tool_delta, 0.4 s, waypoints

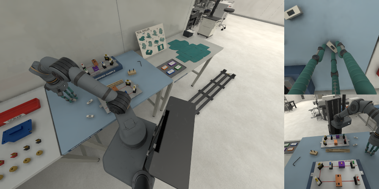R -568 646 425, 0 100 0, -23 0 -97, 41. Base. Camera 665, 0 81 58, 100 0 0

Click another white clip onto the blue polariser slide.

R500500500500500500476
